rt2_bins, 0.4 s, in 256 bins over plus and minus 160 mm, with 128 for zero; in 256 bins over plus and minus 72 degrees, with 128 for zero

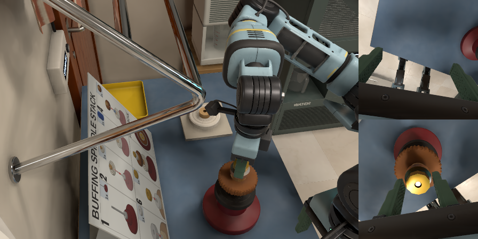R 428 -206 196, 0 -1 -100, -61 -80 1, 45. L 428 57 276, 0 0 -100, 0 -100 0, 110. Base. Camera 730 188 828, -25 -65 -72, -94 34 2

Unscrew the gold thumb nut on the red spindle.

0 128 128 128 128 127 46 151 128 128 128 128 128 128 0 128 128 128
